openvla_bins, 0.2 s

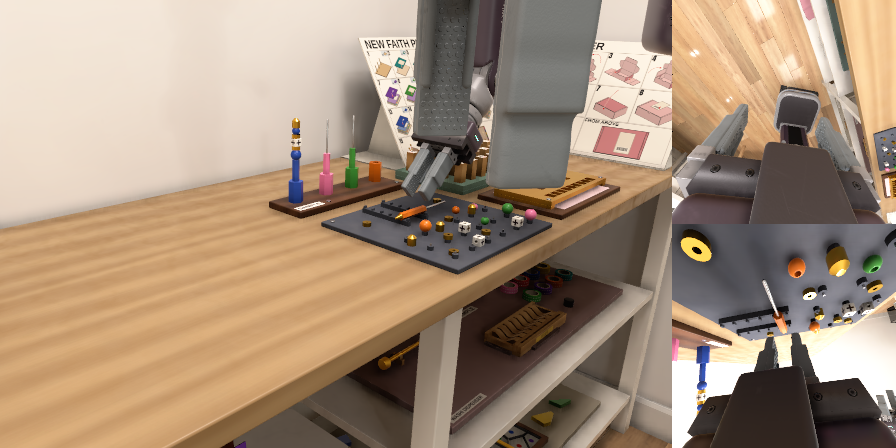R 128 -56 927, -51 82 -25, 72 24 -65, 22. L 65 -43 274, -2 94 33, -15 -33 93, 94. Base. Camera 303, 3 -94 -33

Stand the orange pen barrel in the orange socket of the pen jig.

128 136 131 128 128 128 58 128 128 128 128 128 128 255 128 128 128
